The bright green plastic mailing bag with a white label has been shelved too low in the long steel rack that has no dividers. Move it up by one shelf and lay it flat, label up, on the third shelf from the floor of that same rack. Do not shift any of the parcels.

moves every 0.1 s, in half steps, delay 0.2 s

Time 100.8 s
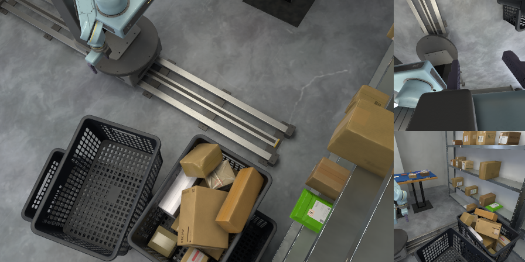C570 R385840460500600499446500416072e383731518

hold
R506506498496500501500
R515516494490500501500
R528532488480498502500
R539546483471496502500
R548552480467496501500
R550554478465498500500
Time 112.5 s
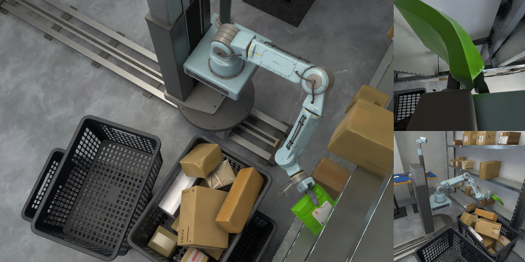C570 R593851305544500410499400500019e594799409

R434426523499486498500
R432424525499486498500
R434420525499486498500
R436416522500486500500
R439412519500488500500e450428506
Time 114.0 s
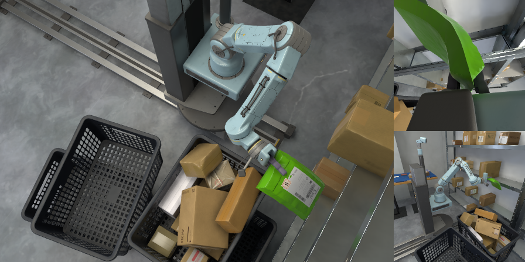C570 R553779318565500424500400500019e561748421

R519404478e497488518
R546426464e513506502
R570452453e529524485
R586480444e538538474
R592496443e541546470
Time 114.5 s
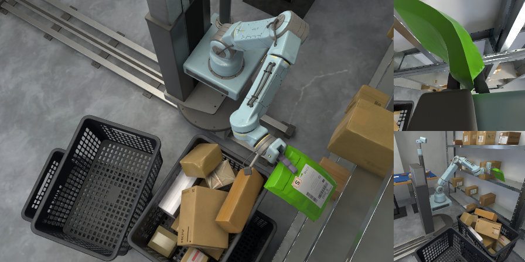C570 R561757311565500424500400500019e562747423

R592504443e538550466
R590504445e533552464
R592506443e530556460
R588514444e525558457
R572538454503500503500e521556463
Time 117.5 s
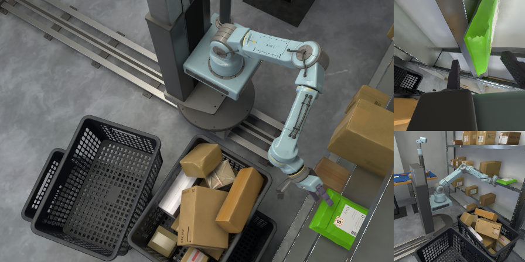C570 R582807306559542431527409468070e581769416

R470506533
R486504516
hold
hold
hold
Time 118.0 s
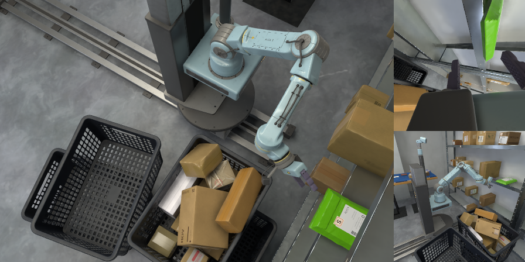C570 R575808314559542431527409468070e580764420

hold
hold
hold
hold
hold
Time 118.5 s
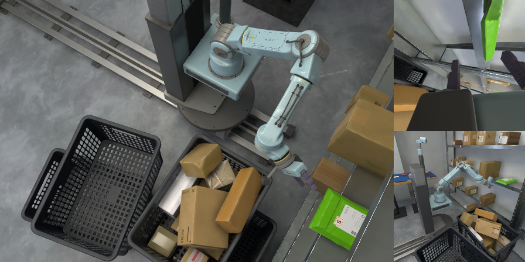C570 R575809314559542431527409467070e580764420

hold
hold
hold
hold
hold
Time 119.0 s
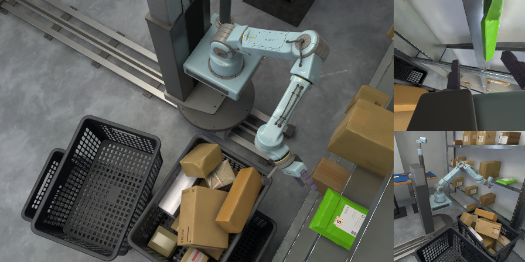C570 R575809314559542431527409467070e580764420

done
